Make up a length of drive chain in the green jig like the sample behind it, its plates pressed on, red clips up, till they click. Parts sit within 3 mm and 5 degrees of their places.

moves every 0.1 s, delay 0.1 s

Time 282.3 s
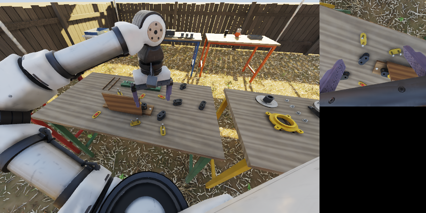C545 R496569324500600499405499470110e423534277

hold
R500497500
R500490500e500491500
R500483500e500482500
R500480500e499478500
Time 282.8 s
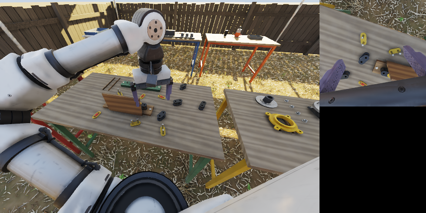C545 R496568324500600499405499470110e423535277

R500484500e499482500
R500491500
hold
hold
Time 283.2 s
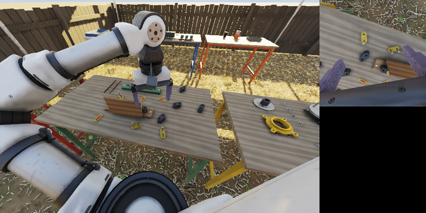C545 R496569324500600499405499470110e423535277

hold
hold
B501501500
B505504500
B511509500
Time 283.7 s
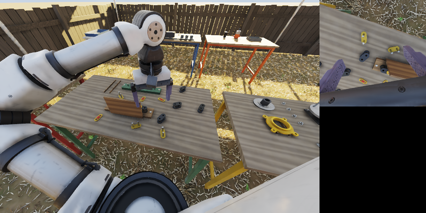C545 R496568324500600499405499470110e423535277

B518514500
B525520499
B531525499
B537530499
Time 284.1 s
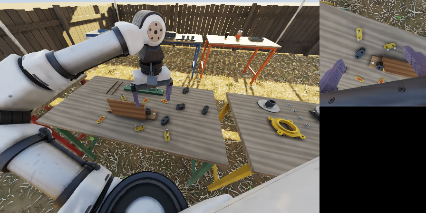C545 R496568324499600499405499470110e425534276

B542533500
B546537499
B550540499
B553543499
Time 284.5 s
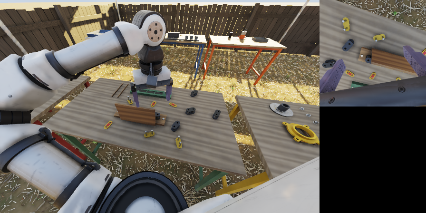C545 R496569324499600499405499470110e426534275

B556544499
B557546499
B558546499
B557546499
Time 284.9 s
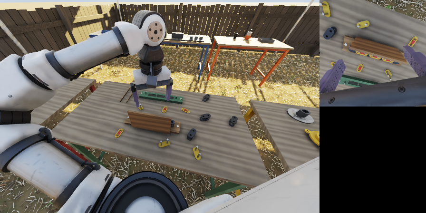C545 R496569324500600499405499470110e426534275

B556544499
B554543499
B551541499
B547538499
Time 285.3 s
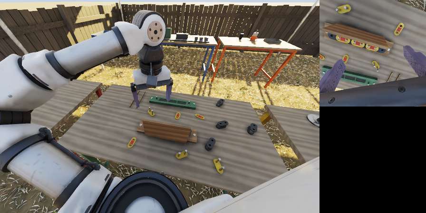C545 R496569324500600499405499470110e426534275

B543535499
B539531499
B533527499
B527521499
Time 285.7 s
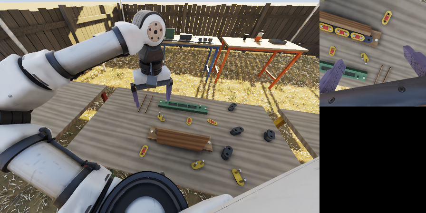C545 R496569324500600499405500470110e425534276

B520516500
B514511500
B507506500
hold
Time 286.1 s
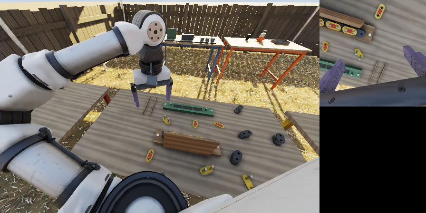C545 R496569324500600499405500470110e424534277

hold
hold
hold
hold
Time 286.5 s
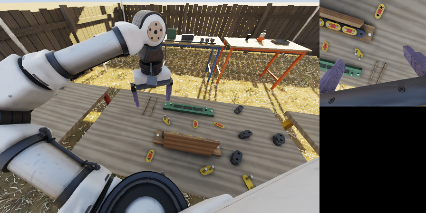C545 R496568324500600499405499470110e423534277

hold
hold
R510506497500500500460
R522513494500500500460
R539522492500500500460e513504529
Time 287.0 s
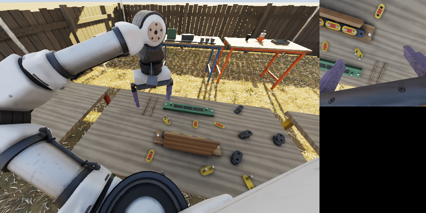C545 R497569324500600499405500469110e424534278

R550527491e520506541
R557532489500500499465e526512551
R558533485e532513552
R558533480e538518554
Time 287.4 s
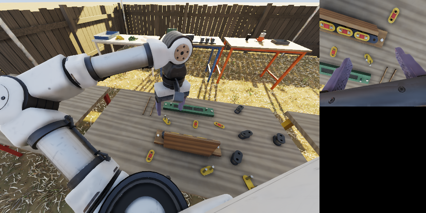C545 R515580320499600500405499469074e431536292

R556533476e542513548
R554533471e547516547
R552533467e551510540
R549533463500501499500e555509535
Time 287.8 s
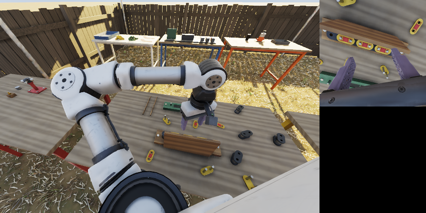C545 R538593311499600500405499469068e448542312

R545534460e558513532
R538538458e557514527
R531543459e553511520
R522547465e544511515
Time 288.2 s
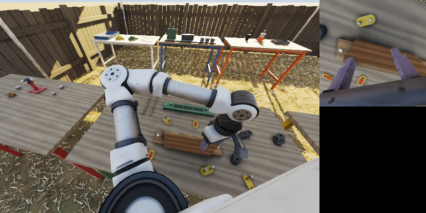C545 R556607295499600500404500470068e472546326

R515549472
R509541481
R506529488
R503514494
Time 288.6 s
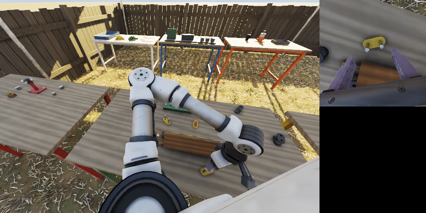C545 R563626283500600500404500470068e489551331

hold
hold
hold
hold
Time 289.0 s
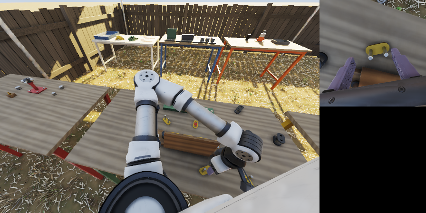C545 R564630281500600500404500470068e491553331

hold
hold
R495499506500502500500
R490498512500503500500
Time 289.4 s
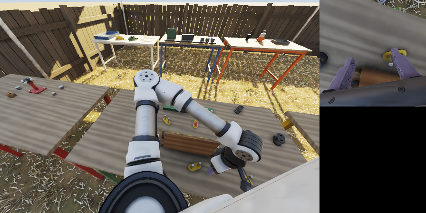C545 R564630281500600500404500470068e491553331

R488499514500504500500
R490501512500504500500
R494501507
hold
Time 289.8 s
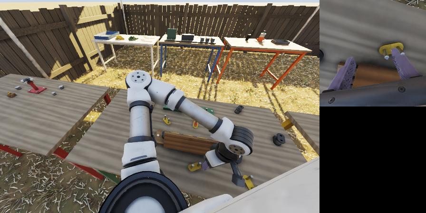C545 R560629286500600500403500475068e483553330

R500500500
hold
hold
B501503500
B503510500
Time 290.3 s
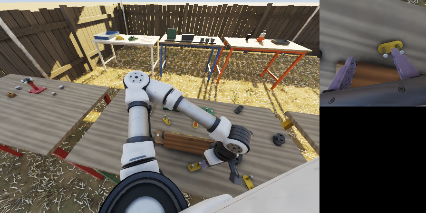C545 R559630286500600500403500476068e482553330

B506519500
B509526500
B509526500
B507519500
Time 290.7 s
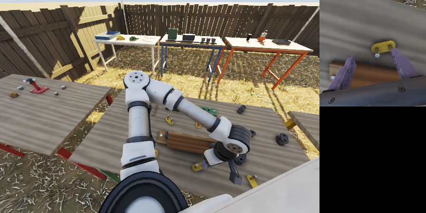C545 R559630287500600500403500476068e482553330

hold
hold
hold
hold
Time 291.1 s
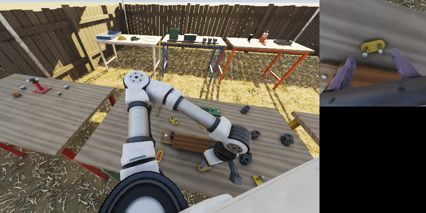C545 R559630287500600500403500476068e482553330

hold
hold
hold
R499509503
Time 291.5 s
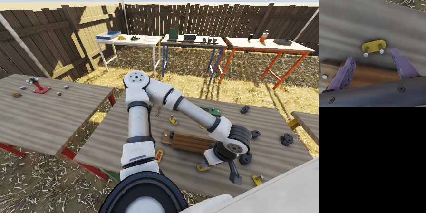C545 R559630286500600500403500476068e482553330

R499519507
R499530509
R499534509
R499530505
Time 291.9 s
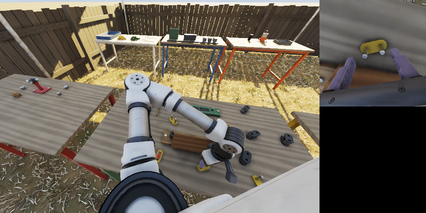C545 R559636289500600500403500476068e482557331

R499521503
R500510500
R500504500
hold
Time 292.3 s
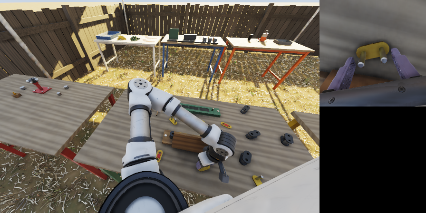C545 R559646290500600500403500476068e483562332

hold
hold
R500499500500499500470
hold
R500500500500500500500
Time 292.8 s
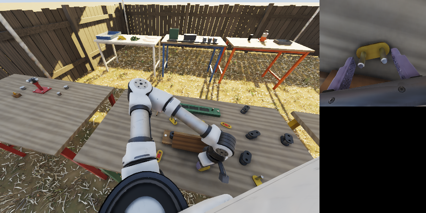C545 R559646290500600500403500475068e483562332

hold
hold
hold
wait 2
R500488500
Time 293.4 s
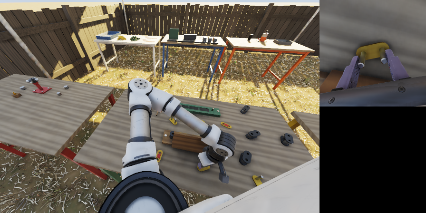C545 R559646290500600500403500475048e483562332

R500473500
R500455502
R499443504
R499435508500498500500
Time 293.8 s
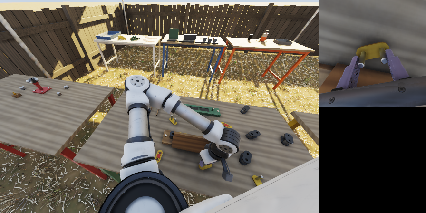C545 R559636290500600500403500475048e481556331

R499434511500496500500
R499442514500491500500
R498454517500487500500e490494494
R498471526500479500500e489507499
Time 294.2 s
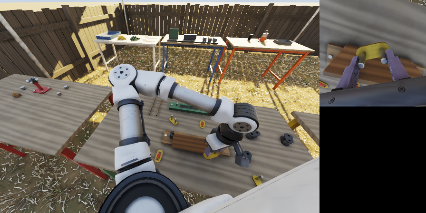C545 R559611295501600500405501470048e474545326

R497485535499472500500e488506498
R497494542499466500500
R497497544500464500500
R497499545501463500500
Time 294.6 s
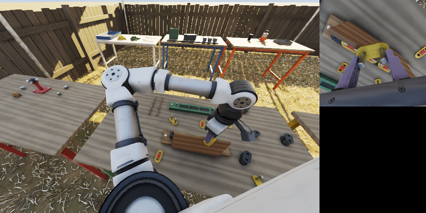C545 R558603307500600499422500438048e469546324

R496500545500463500500e494504499
R496504546500463500500e496513503
R497510546500463500500e498513504
R497514545500463500500
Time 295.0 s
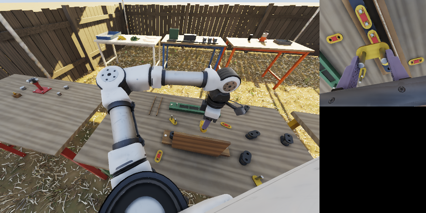C545 R556603326500600500463500407048e466547324

R497515545501463500500
R497516545501463500500
R497517546500463500500
R497517545500463499500
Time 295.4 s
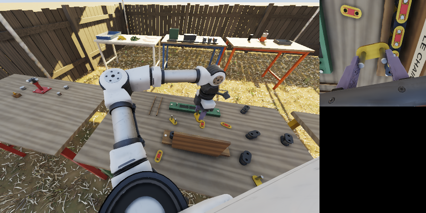C545 R555609344500600500515500401048e467549325

R497517545500463499500
R497516545501463500500
R497517546500463500500
R497517545500464500500
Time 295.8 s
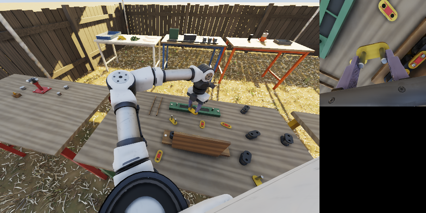C545 R553616362500600500563500422048e471551327

R496517545500464500500
R497516546501467500500
R497518546501472499500
R498521544501482499500
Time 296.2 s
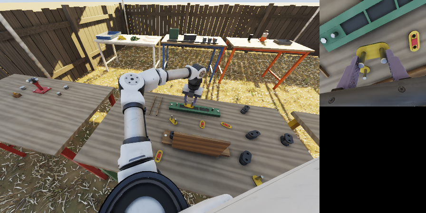C545 R552623381500600500593500462048e478556330

R497525538500492500500
R499526525
R500524511
R501514502
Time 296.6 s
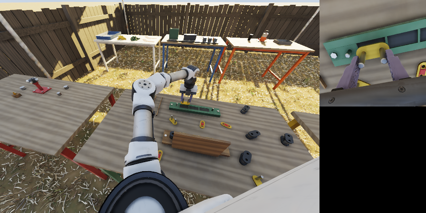C545 R551633396500600499598500478048e487564333

hold
hold
hold
R500500500
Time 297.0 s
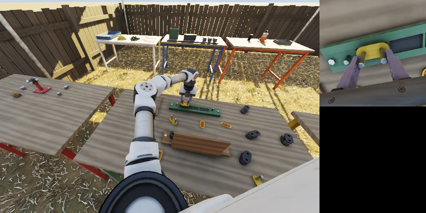C545 R551637397500600500597500478048e487566333

R499502498
R498505494
R497505493
hold
hold
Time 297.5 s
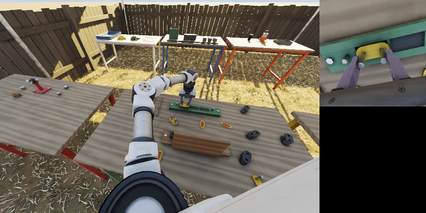C545 R550638395500600500597500477048e486566333

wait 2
R500500500
hold
R500502500500499500500
R500503500
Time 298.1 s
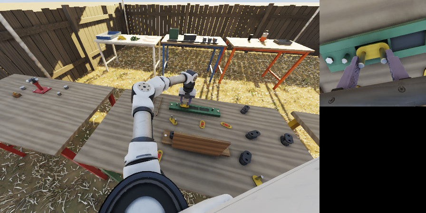C545 R550639395500600500597500477048e485566333

R500504500
R500504500
R500505500
R500505500
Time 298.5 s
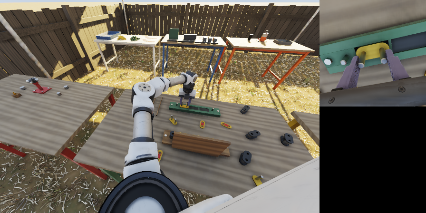C545 R550641395500600500598500478048e485567333

hold
hold
R500502500500500499510
R500502500500500499509
hold
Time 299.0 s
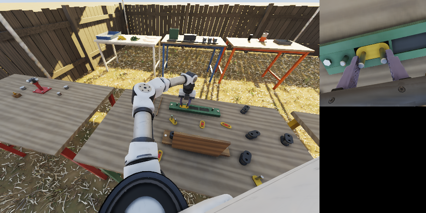C545 R550641395500600500598500478048e485567333

hold
hold
R500500500500500500500
hold
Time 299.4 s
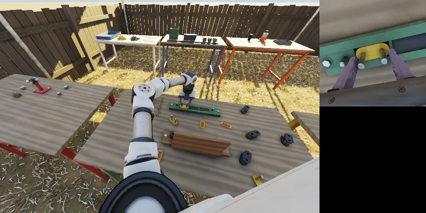C545 R550642395500600500598500478057e485568333

hold
hold
R500489500
R499478498500501500511
R494472492500504500500
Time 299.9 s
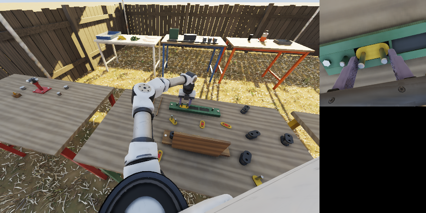C545 R550641395500600500598500478057e485567333

R488475484500509500500
R481482475500518500500
R477490468500526500500
R473500463500532501500
